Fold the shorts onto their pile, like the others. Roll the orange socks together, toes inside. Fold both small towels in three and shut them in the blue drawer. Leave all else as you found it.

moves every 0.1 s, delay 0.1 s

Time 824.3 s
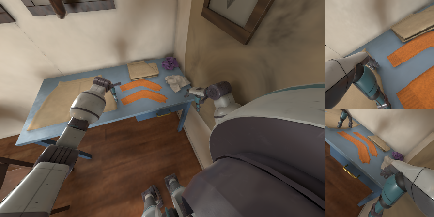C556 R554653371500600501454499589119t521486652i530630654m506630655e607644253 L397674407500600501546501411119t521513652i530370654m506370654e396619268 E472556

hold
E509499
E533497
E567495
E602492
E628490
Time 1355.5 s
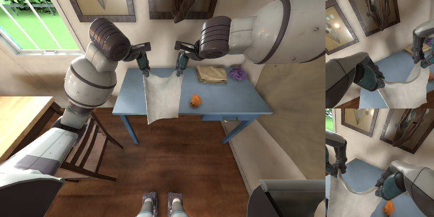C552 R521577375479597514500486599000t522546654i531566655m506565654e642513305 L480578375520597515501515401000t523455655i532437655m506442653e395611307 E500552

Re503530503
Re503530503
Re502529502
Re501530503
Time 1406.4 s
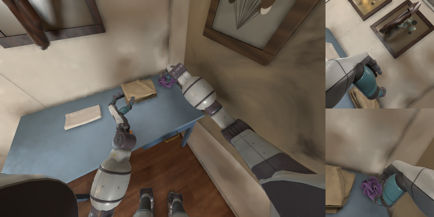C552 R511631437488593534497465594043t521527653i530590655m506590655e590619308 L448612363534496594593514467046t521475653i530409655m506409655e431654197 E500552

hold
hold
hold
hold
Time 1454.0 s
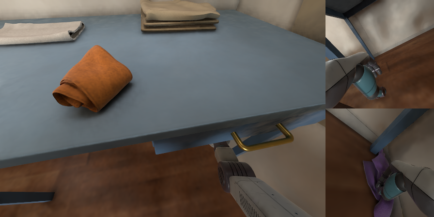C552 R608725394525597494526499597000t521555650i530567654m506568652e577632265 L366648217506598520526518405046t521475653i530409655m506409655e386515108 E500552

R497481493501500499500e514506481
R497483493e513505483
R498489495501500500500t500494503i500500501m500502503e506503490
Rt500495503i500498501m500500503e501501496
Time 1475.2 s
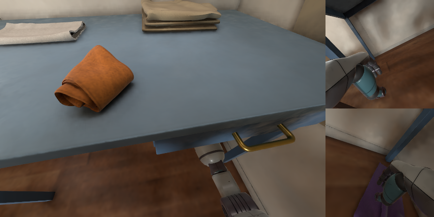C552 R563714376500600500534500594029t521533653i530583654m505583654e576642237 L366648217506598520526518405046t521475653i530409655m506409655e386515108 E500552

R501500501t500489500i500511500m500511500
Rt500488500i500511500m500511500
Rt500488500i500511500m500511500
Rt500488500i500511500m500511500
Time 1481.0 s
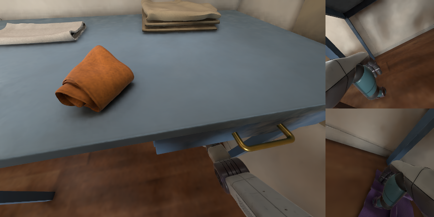C552 R571727401500600502535498594058t521519653i530598655m506597654e573631268 L366648217506598520526518405046t521475653i530409655m506409655e386515108 E500552

hold
Rt500502500i500497500m500497500
Rt501507500i500496500m500499500
R500504499t501514499i500491500m500496500
Rt502521497i500488499m500494499
Rt501520497i500489498m500493499
R500503499t501516497i500489498m500492499
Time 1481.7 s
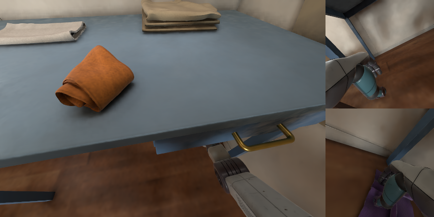C552 R571727401500600502535498594046t522527653i530593654m506595654e573631268 L366648217506598520526518405046t521475653i530409655m506409655e386515108 E500552

Rt501510498i500491498m500493499
R500503499t500507499i500492499m500493500
Rt500502500i500496500
R500503499t499498501i500499501
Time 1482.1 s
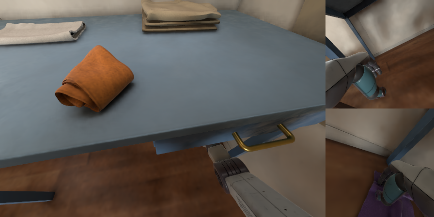C552 R571728401500600502535498594022t523542650i530582652m506587653e573631268 L366648217506598520526518405046t521475653i530409655m506409655e386515108 E500552

R500504499t499497502i500500501m500498501
Rt499495502i500501501
Rt499495502
hold
Rt499495501
Rt499494501i500503501
R500504498t499491501i500504501m500501500
Ri500504501m500502501
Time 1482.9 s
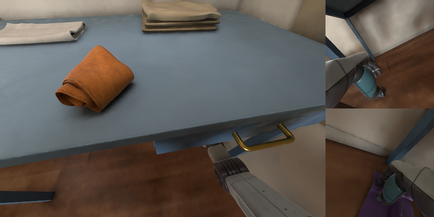C552 R571727401501600502535498594024t522539652i530581654m506584654e573631269 L366648217506598520526518405046t521475653i530409655m506409655e386515108 E500552

Rt500491502i500505501
Rt500492502
Rt500498501i500500501m500498500
Rt500503500i500497500m500499500
R500504498t501509498i500494499m500497499
Rt501512497i500492498m500496499
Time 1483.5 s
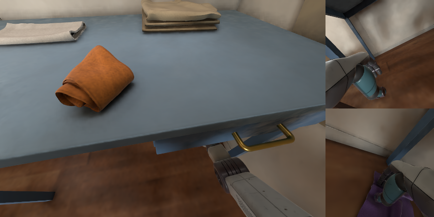C552 R571727401500600502535498594030t521534653i529583655m506584654e573631268 L366648217506598520526518405046t521475653i530409655m506409655e386515108 E500552

Rt502516496i500490497m500494499
Rt501513497i500491498m500495499
Rt501510497m500496499
Rt501509497i500493498m500496499
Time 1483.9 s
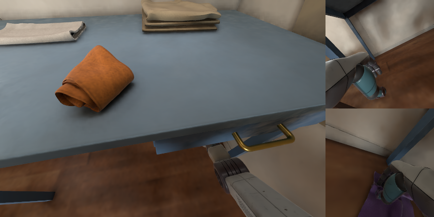C552 R571728401500600502535498594013t523545650i530577653m506580653e573631268 L366648217506598520526518405046t521475653i530409655m506409655e386515108 E500552

R500504499i500492498
Rt500508498m500497500
Rm500497500
Rt500508498i500492498
Rt500509497i500491497m500496499
hold
Ri500491497
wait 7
R499497498
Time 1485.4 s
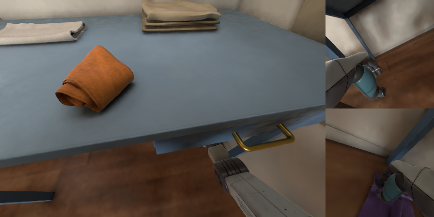C552 R571728401500600502535498594008t523548650i530575653m506577653e573631268 L366648217506598520526518405046t521475653i530409655m506409655e386515108 E500552

R498490496
R498484495
R498481494i500491498
R497479492
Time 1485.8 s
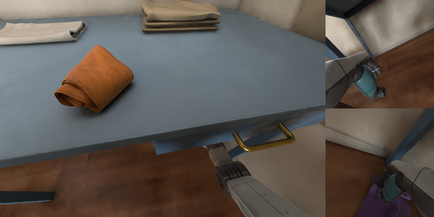C552 R570723399501600502535498594006t523549650i530574653m506575653e574632265 L366648217506598520526518405046t521475653i530409655m506409655e386515108 E500552

R496479490500500499500t500509498m500498500
R495479488501499499500m500497499
R495479487t500510497i499491497
R495478483t500511497i499490497m500496499
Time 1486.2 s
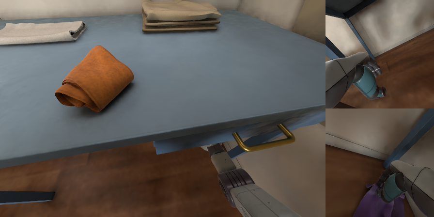C552 R568714395502600503535497594005t523549651i530574654m506574653e577635258 L366648217506598520526518405046t521475653i530409655m506409655e386515108 E500552

R494475479501499500500
R493472472
R493471466501498499500t500511496i500488496m501496499e515508463
R492471461501497499500e517507460
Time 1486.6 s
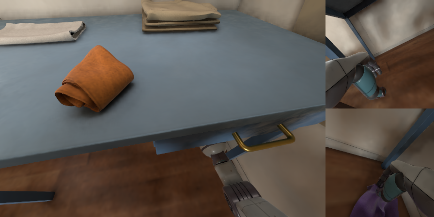C552 R566705387502600505534495594004t523549651i529574654m505574653e581638247 L366648217506598520526518405046t521475653i530409655m506409655e386515108 E500552

R492472457502497499500t500512496e518506457
R492475454501497500500
R492478453501496500500
R494482452501496500500m500496498
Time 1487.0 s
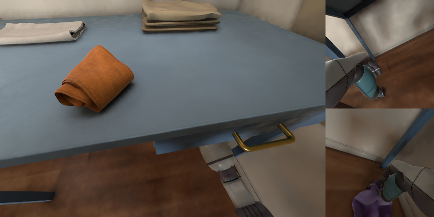C552 R563693368502600508530492595004t524550651i530574654m506573654e587641230 L366648217506598520526518405046t521475653i530409655m506409655e386515108 E500552

R494485450501496499500i500487496
R495486447501496499500e518496451
R496486444501496500500
R497488442501495500500m500495499
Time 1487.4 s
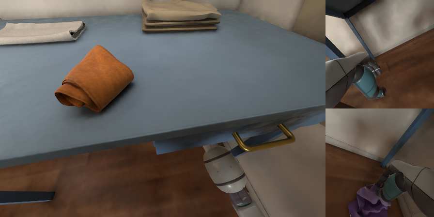C552 R560686348503599511524489596004t524549651i530574655m506573653e593641211 L366648217506598520526518405046t521475653i530409655m506409655e386515108 E500552

R498490442501495500500
R500493444501495499500e520483447
R502496447501496500500t499513495e521480450
R503499450501496500500
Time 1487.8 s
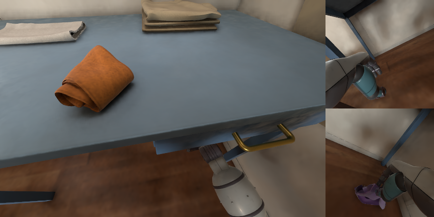C552 R560682325503599513518486597003t524549651i530574655m506572654e600636189 L366648217506598520526518405046t521475653i530409655m506409655e386515108 E500552

R504500453501496500500
R505500455501495500500
R505501456501495500500
R505501457501496500500e516473461
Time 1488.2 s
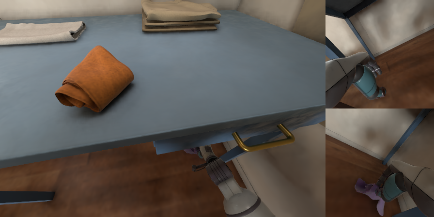C552 R561682306502599515512485598003t524549651i530574655m506572654e607627170 L366648217506598520526518405046t521475653i530409655m506409655e386515108 E500552

R505501458500496500500
R506501460500496500500
R506502461501496500500
R505503462501496500500
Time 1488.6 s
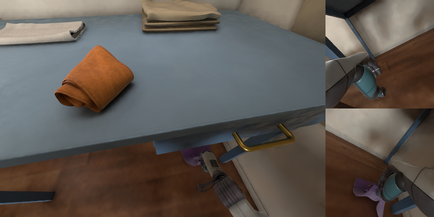C552 R563682290501599516506484598003t525549651i530574655m506572654e613616155 L366648217506598520526518405046t521475653i530409655m506409655e386515108 E500552

R505503465
R504502478500498500500
hold
R501500500
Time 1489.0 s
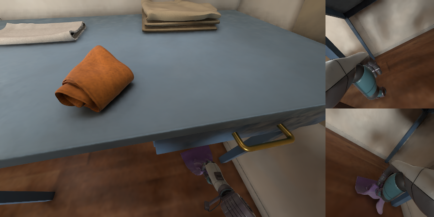C552 R565683279500598518502482598003t525549651i530574655m506572654e615606143 L366648217506598520526518405046t521475653i530409655m506409655e386515108 E500552

hold
hold
hold
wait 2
B496502500
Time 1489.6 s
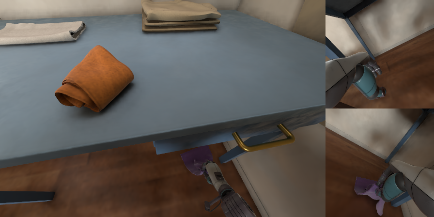C552 R565683278500599517503483598003t525549651i530574655m506572654e615606143 L366648217506598520526518405046t521475653i530409655m506409655e386515108 E500552

B486506500
B471513499
B457519499
B448522499
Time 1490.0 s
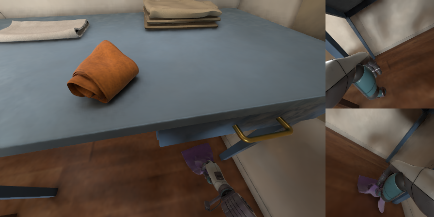C552 R565683278500599517503483599003t525549651i530574655m506572654e615606142 L366648216505598519526517405046t521475653i530409655m506409655e386515107 E500552

B447522499
B452520499
B464516499
B479509499
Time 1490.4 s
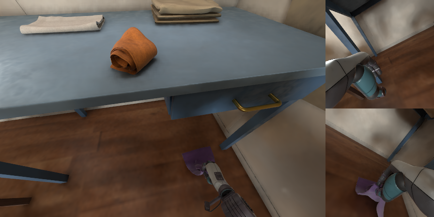C552 R565683279500598517502483598003t525549651i530574655m506572654e616606145 L366648217506598520526518405046t521475653i530409655m506409655e387515110 E500552

hold
hold
hold
hold
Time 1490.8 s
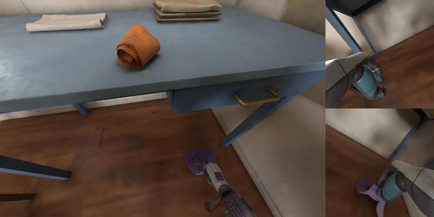C552 R565683278500599517503483598003t525549651i530574655m506572654e615606142 L366648217506598520526518405046t521475653i530409655m506409655e386515108 E500552

hold
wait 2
R500499500
R500497500e495499497 L500497500e500497500
R500493500e490498494 L500493500e500494499
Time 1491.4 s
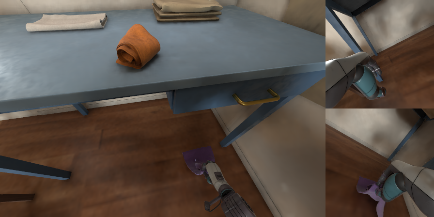C552 R565683279500599517502483598003t525549651i530574655m506572654e615606143 L366648217506598520526518405046t521475653i530409655m506409655e386515108 E500552

R500488500e488495492 L500488500e500490498
R500483500e489491493 L500484500e500486497
R500478500e490488493 L500479500e499482496
R500474500e491485494 L500474500e499478495
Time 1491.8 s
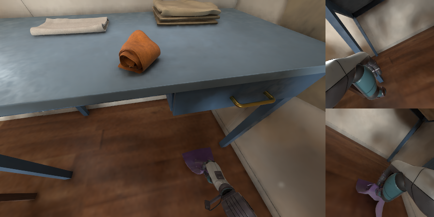C552 R565682279500599517502483599003t525549651i530574655m506572654e611608141 L366647218506598520526518405046t521475653i530409655m506409655e386515108 E500552

R499470501e492483494 L500470500e500475495
R500469501501500500500e493482495 L500470500501500500500e499475494
R500473501e494482496 L500474500e499480494
R500477500e495482497 L500477501e498483493
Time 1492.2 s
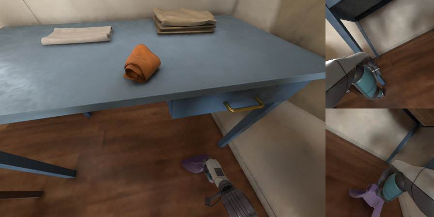C552 R565680283500598518503482598003t525549651i530574655m506572654e608612142 L366645221506598520526518405046t521475653i530409655m506409655e386516109 E500552

R500477501t499513496e495482498 L500477501e498484493
R500476500e495482498 L500476500e497483493
R500475500e495481498 L500476500e498482493
R500475500i499486495m500496498e496481498 L500476500e497482493
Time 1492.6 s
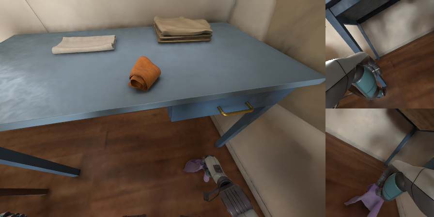C552 R565681286500598518503482598003t525550652i530574655m506572654e606615145 L366646224506598521526519405046t521475653i530409655m506409655e385519110 E500552

R500476501t499513495m500495498e496481498 L500477500e497483493
R500477501e495481498 L500477500e497483494
R500478500e495481498 L500478501e497484494
R500477500e496481498 L500477501e497483494
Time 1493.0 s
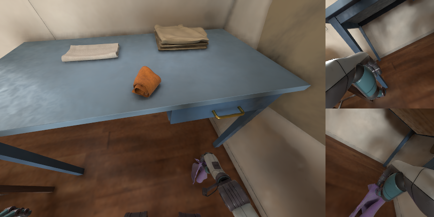C552 R565683291500598518503482598003t525550652i529574655m505571654e604619148 L366648228506598521526519405046t521475653i530409655m506409655e384524111 E500552

R500478500e496481498 L500478500e498484494
R500477500e496481498 L500477500e498483494
R500478500e496481498 L500479500e498484495
R500478500e496481498 L500479500e497483495
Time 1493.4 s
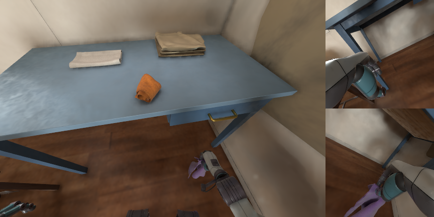C552 R565684294500598518503482598003t525550652i529574655m505571654e602621150 L366649232506598521526519405046t521475653i530409655m506409655e383526112 E500552

R500478500e496481499 L500479500e498483495
R500478500e496481498 L500478500e498483495
R500478500e496481498 L500477500e498482495
R500478500e496481498 L500477500e498482495
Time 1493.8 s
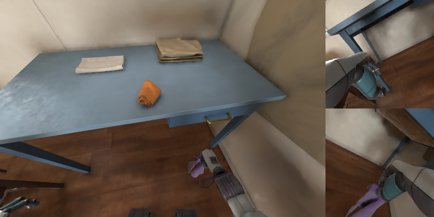C552 R565686297500598518503482598003t525550652i529574655m505571654e601623153 L366651235506598521526519405046t521475653i530409655m506409655e382530113 E500552

R500477500e495481498 L500477500e498482496
R500477499e495481498 L500477500e498481496
R500478499e495482498 L500478500e498482496
R500480499e494483498 L500480500e498483497
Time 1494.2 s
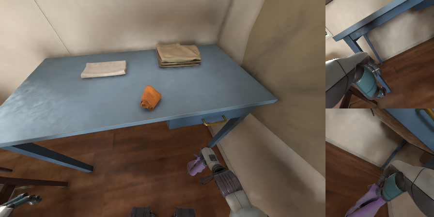C552 R565687300500598518503482598003t525550652i529574655m505571654e599627155 L366652238506598520526518405046t521475653i530409655m506409655e381534114 E500552

R499483499e493484498 L500483499e499486497
R499487499e493485498 L500487499499500500500e499489497
R500492499499500500500e493491499 L500492499
Re495497499 L500496500
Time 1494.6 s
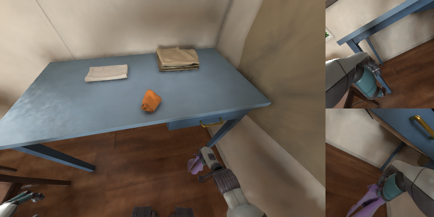C552 R565689302500598518503482598003t525550652i529574655m505571654e597629156 L366654240506598520526518405046t521475653i530409655m506409655e381536115 E500552

hold
hold
Rm501496498
hold
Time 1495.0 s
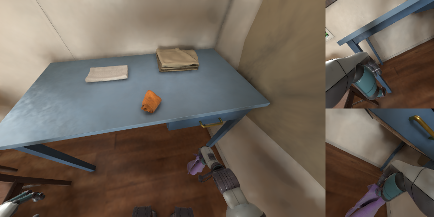C552 R565689302500599517503483599003t525550652i529574655m505571654e595629156 L366654240506598520526518405046t521475653i530409655m506409655e380536115 E500552

hold
hold
R500498500 L500498500
R500494501e496496499 L500495500e500496499
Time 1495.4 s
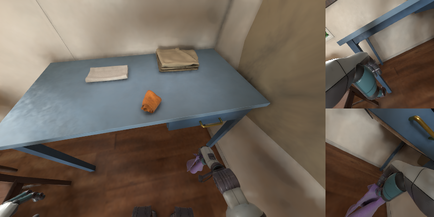C552 R565689302500599517503483599003t525550652i529574655m506571654e595629156 L366654240506598520526518405046t521475653i530409655m506409655e381536115 E500552

R500489501e494492498 L500490500e500492498
R500484501501500500500e494488498 L500485501e499488498
R500481500e495486498 L500481501e499484498
R500476501e496484499 L500476501501500500500e499480497
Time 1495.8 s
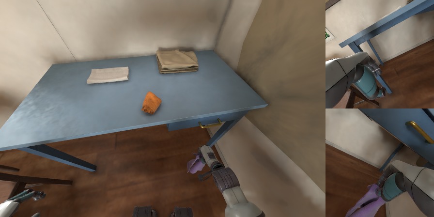C552 R565689303500598518503482598003t525550652i529574655m506571654e594631157 L366654242506598520526518405046t521475653i530409655m506409655e380538116 E500552

R500471501e497482499 L500472500e500476497
R500474501e498482500 L500474500e499478497
R500476500e498482500 L500476501e499480498
R499479500e498482500 L500479501e499483498
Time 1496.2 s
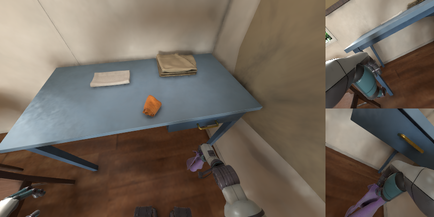C552 R565687306500598518503482598003t525550652i529574655m506571654e592633159 L366652244506598521526519405046t521475653i530409655m506409655e380538117 E500552

R499477501e498481500 L500478501e499482498
R500475501e498480500 L500476500e499480497
R500474501e498480500 L500475501e499479497
R500476501e498480499 L500477501e499481497
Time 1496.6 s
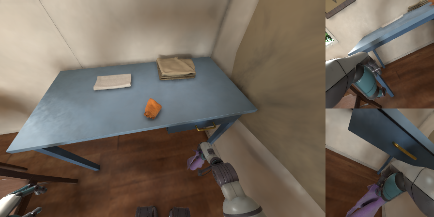C552 R565687308500598518503482598003t525550652i529574655m506571654e591633161 L366652246506598521526519405046t521475653i530409655m506409655e380538118 E500552

R500477501e498480499 L500477500e499482497
R500475501501500500500e498479499 L500476500e499481496
R500475501e498479499 L500476500e499482496
R500476501e498479500 L500477501501500500500e498482496
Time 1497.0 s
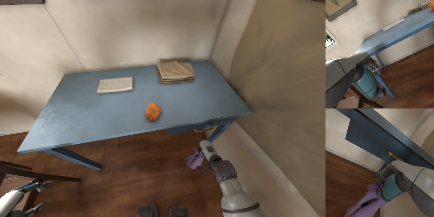C552 R565687312500598519503481598003t525550652i529574655m506571654e591636164 L366653249506598521526519405046t521475653i530409655m506409655e379542120 E500552

R500476501e499479500 L500476501e498482496
R500476501e499479500 L500477501e498483496
R500476501e498479500 L500477501e498485495
R500476501e498479500 L500477500e498486495
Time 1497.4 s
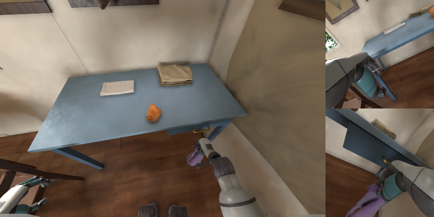C552 R565689316500598519503481598003t525550652i529574655m506571654e590639168 L366654254506597522526520405046t521475653i530409655m506409655e379546122 E500552

R500474501e498479500 L500475500e498485494
R500476500e499479500 L500477500e497486494
R500477500e498479499 L500477501e498489493
R500477500500500500500e498479499 L500477500e500494491
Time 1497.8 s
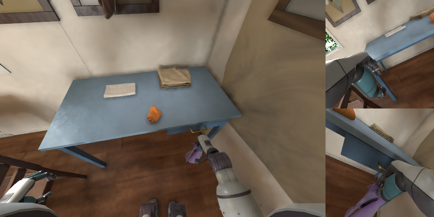C552 R565690322500598519503481598003t525550652i529574655m506571654e589642174 L366656260505597522526520405046t521475653i530409655m506409655e378552126 E500552

R500476500e498480499 L500476500e504498488
R500478499e499481499 L500478499e506504487
R500482497e498483498 L500481498e507509486
R500485497e497485498 L500484498e507513486
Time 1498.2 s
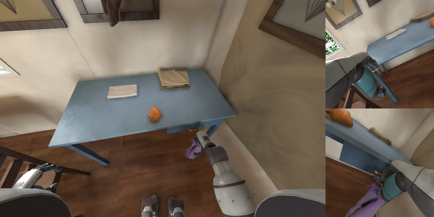C552 R565693330500598519503481598003t525550652i529574655m506571654e588644181 L366658268505597522526520405046t521475653i530409655m506409655e379561129 E500552

R500492496499500500500e497489498 L500489497499500500500e505513489
R499497496498500500500e498494498 L500494497498500500500e503509494
R500502495e499498498 L500499497e501503498
Le500499500
